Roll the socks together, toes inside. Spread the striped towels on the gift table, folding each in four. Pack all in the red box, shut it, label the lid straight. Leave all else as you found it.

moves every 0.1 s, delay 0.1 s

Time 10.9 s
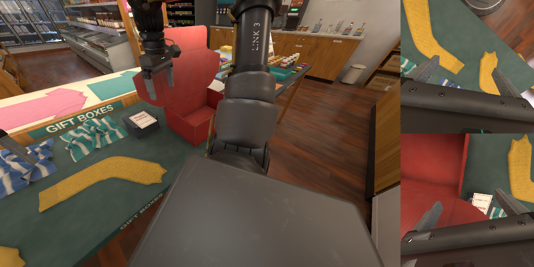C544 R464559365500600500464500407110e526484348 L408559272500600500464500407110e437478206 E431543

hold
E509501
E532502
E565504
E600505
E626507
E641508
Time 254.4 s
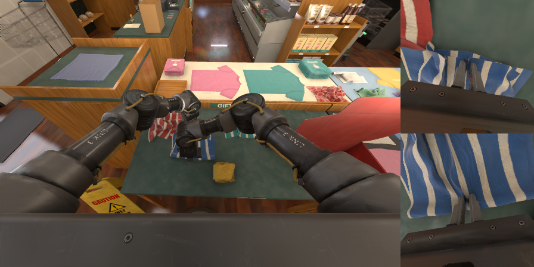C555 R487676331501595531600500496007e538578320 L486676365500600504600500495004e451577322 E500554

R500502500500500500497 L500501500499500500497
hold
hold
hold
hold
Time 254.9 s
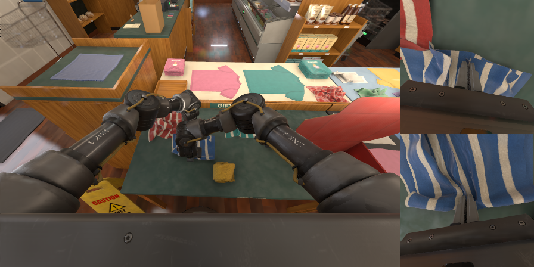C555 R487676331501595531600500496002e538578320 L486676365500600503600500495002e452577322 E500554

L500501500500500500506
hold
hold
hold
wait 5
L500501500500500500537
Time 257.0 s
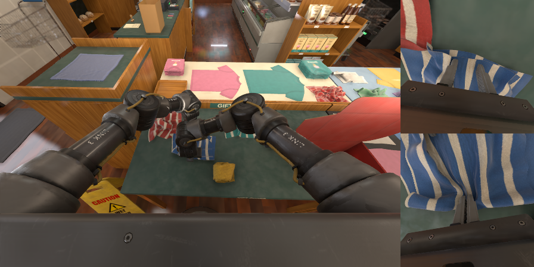C555 R487676331501595531600500496002e538578320 L486676365500600503600500495039e452577322 E500554

Le498513496
Le498516495
Le497515495
Le498513495
Le499514494
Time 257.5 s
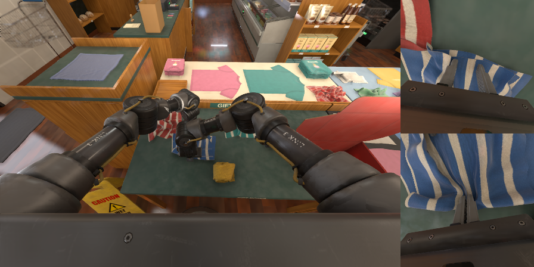C555 R487675331501595531600500496002e538578320 L486676365500600503600500495039e451581321 E500554

Le498520492
L498502499500499500500
Le496513495
Le497514494
Le498515493
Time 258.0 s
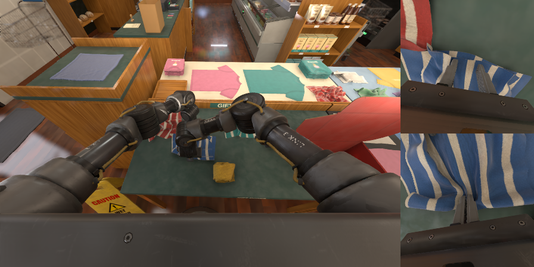C555 R487675331501595531600500496002e538578320 L486676365501600504600500495040e450588319 E500554

Le497514494
Le497514494
Le497516493
Le497517492
Le498518490
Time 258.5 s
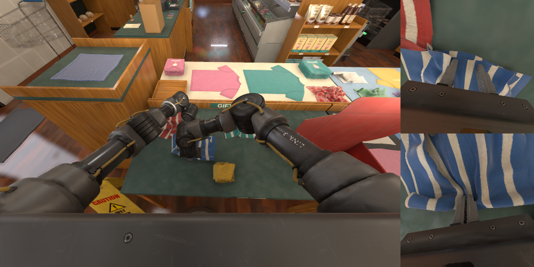C555 R487676331501595531600500496002e538578320 L486676365501600504600500495040e449595316 E500554

Le499518489
Le500519488
Le501521487
Le503522485
Le504522483
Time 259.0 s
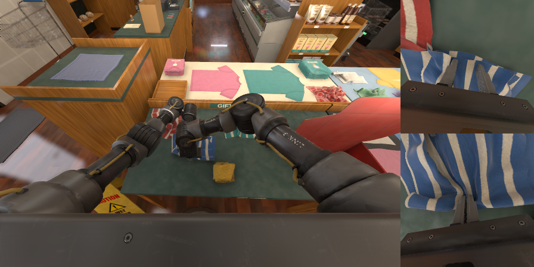C555 R487676331501595531600500496002e538578320 L486676365501600503600500495040e448604310 E500554

Le506521482
Le506521482
L500500501499500500500e507514487
L500497504496500500500e507500499
L501495506494500500500e506485511
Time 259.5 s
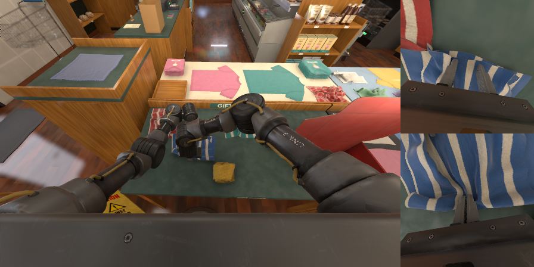C555 R487676331501595531600500496002e538578320 L486676365501600503600499495040e451613303 E500554

L501495508493500501500
L503497507493500501500
L503498507493500500500
L502498506494500500500
hold
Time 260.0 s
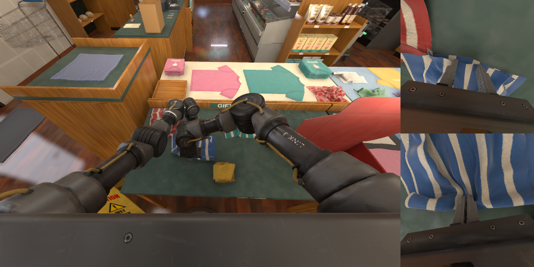C555 R487676331501595531600500496002e538578320 L487675368500600491600499495040e454601310 E500554

hold
hold
hold
L499503500
L499505500
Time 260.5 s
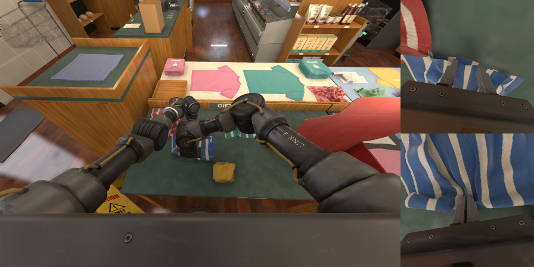C555 R487676331501595531600500496002e538578320 L487674369500599488600500495040e456597313 E500554

L499506499
L500505499
L500504499
hold
hold
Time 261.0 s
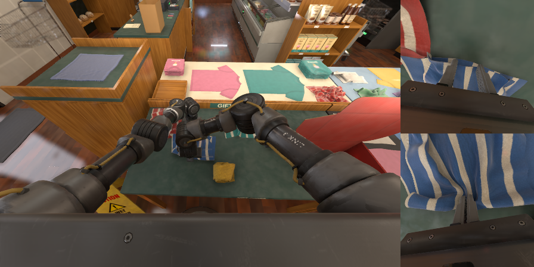C555 R487676331501595531600500496002e538578320 L487676369500599488600500495040e456597313 E500554

L500502500499500500496
hold
hold
L500502499500500500496
hold
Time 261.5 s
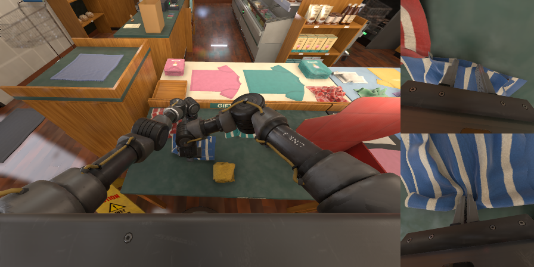C555 R487676331501595531600500496002e538578320 L487676369500599488600500495032e456597313 E500554

L499502500500500500496
hold
L500502500500500500496
hold
L500502499500500500496
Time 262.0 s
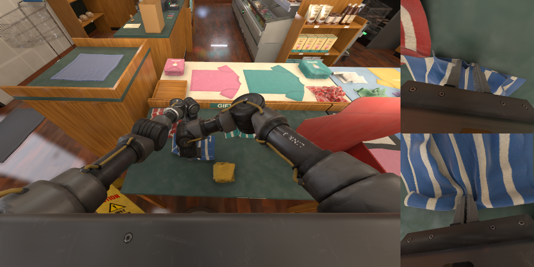C555 R487676331501595531600500496002e538578320 L486676369500599488600500495024e456597313 E500554

hold
L500502499500500500496
hold
L500502500500500500496
hold
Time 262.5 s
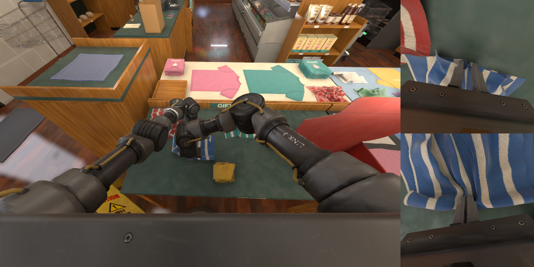C555 R487676331501595531600500496002e538578320 L487676369500599488600500495013e456597313 E500554

L499502500499500500496
hold
L500502500500500500497
hold
L500502500500500500497
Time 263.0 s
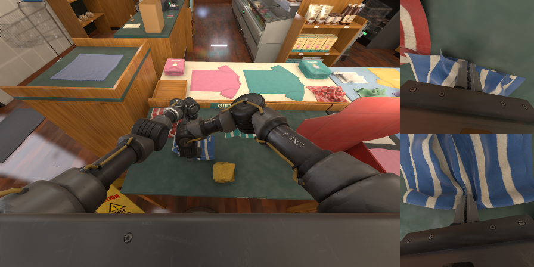C555 R487676331501595531600500496002e538578320 L487676369500599488600500496003e456597313 E500554

hold
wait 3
L500502500500500500505
hold
hold
L500502500500500500505
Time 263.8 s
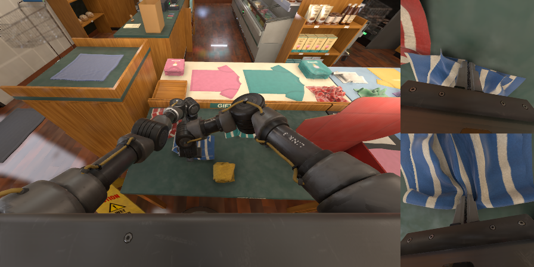C555 R487676331501595531600500496002e538578320 L487676369500599488600500496003e456597313 E500554

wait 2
R503495501499500500497 L503495500503500500492
R506488501 L506488500507500499500
R508483501 L508483500509500499500
R508482499 L508482499509500500500
R508482500 L508481499509500500500
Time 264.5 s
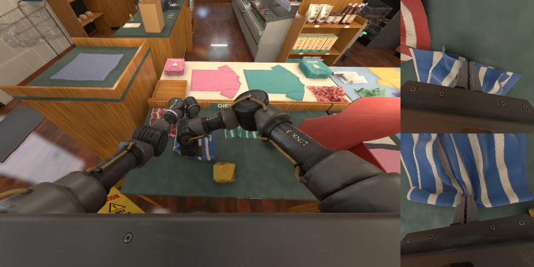C556 R489672331501595530600500496002e540576321 L489673368501600496600499496002e455603309 E500554

R508483500 L508482499509500500500
R504489501 L505489500
hold
R500500500
L500500500
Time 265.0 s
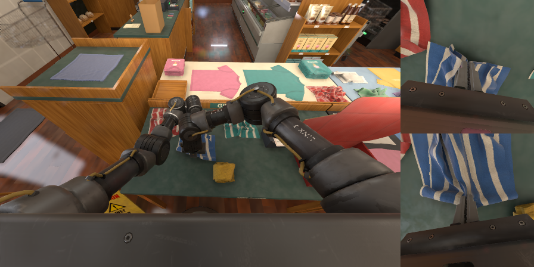C555 R492665332501595530600500496002e543571323 L491666369501600507600500496002e456609305 E500554

hold
hold
Le498497502
Le495490509
Le493483515
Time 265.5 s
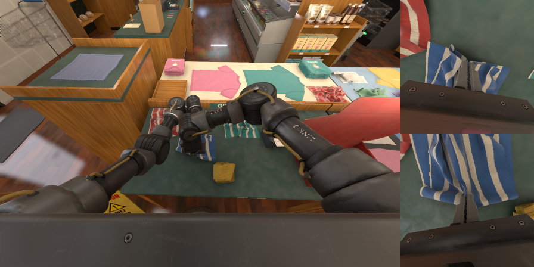C555 R492666331501595530600500496002e543571323 L492666369501600507600500496002e456609305 E500554

Le492479517
Le493478516
L500499500e494478515
Le496479513
Le497480512
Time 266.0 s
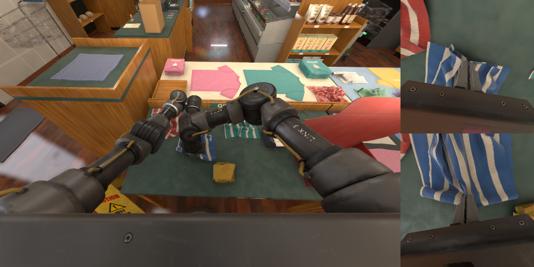C555 R492666331501595530600500496002e543571323 L492666368500600507600500496002e453599312 E500554

Le498481510
L500500500500501500500e499482509
L500499500e500482508
Le500484507
Le501485506
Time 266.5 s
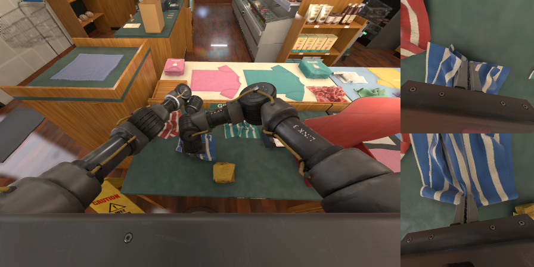C555 R492666331501595530600500496002e543571323 L492666369500600507600500495002e452590317 E500554

Le502484506
Le502486505
Le501487504
Le502487504
Le501486504
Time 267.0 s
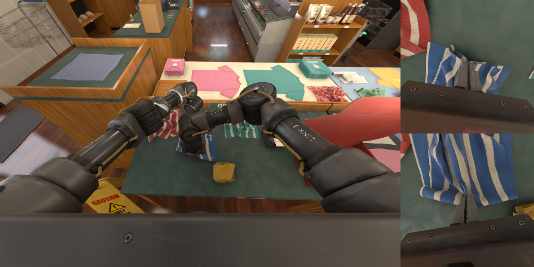C555 R492665331501595530600500496002e543571323 L491666369501600507600500495002e453583319 E500554

Le501486504
Le501487504
Le501486504
Le501485504
Le500485503
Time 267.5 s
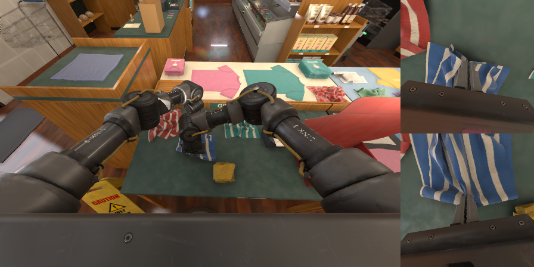C555 R492666331501595530600500496002e543571323 L491666369500600507600500495002e453577322 E500554

Le500484503
R503496500e499493501 L503495500500500499500
R509487500500500499500e501480504 L509486500500500498500e500484503
R517475501500500498500e506467507 L518475501500500496500e502481503
R525466500500500497500e510455508 L527466501500500495500
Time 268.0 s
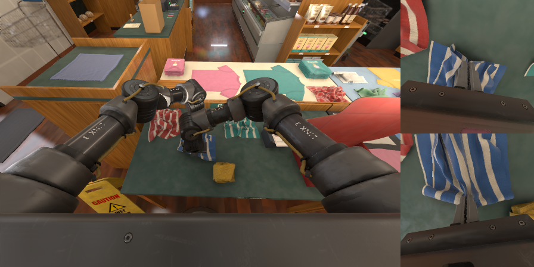C555 R494662331502595531600499496002e543568323 L494663368502600507600498495002e454569323 E500554

R531461500500500497500e515452507 L533461500500500494500
R533460501499500497500e515448504 L536460500499500494500
R534462501499501496500e516451501 L536462500499500494500
R533464501499501496500 L537464501499500494500
R531469500499500497500 L533470500500500494500
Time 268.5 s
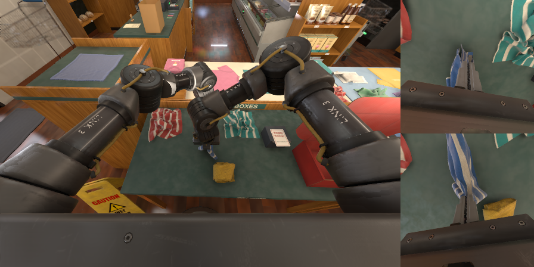C555 R507646332506595531600495496002e550545326 L508646369511599506599489495002e459559323 E500554

R524477500500500498500 L525477501500500495500
R515486500500500498500 L516486501
R506494500 L507493500500500498500
L501499500
hold
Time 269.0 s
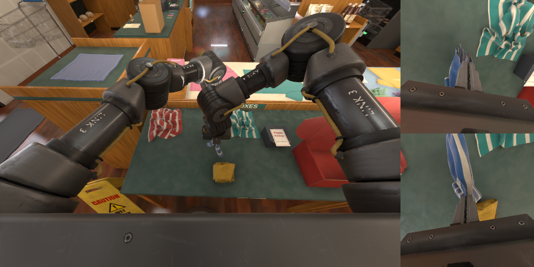C555 R517635332510595530600491496002e557535326 L519636369518598506598483495002e466554321 E500554

hold
hold
hold
R500500500
hold
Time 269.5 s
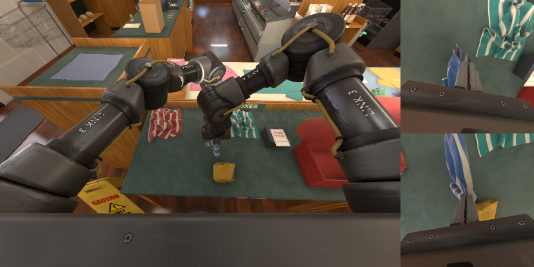C555 R518635332510595530600491496002e558535326 L519636369518598506598482495002e465554322 E500554

hold
hold
hold
hold
hold
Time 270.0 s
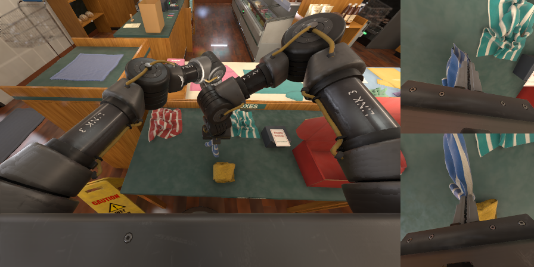C555 R518635332510595530600491496002e558535326 L519636369518598506598482495002e465554322 E500554

hold
hold
hold
hold
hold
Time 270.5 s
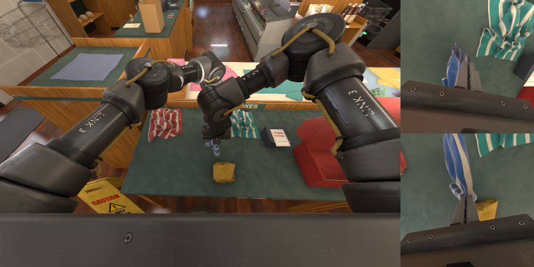C555 R518635332510595530600491496002e558535325 L519636369518598506598482495002e465554322 E500554

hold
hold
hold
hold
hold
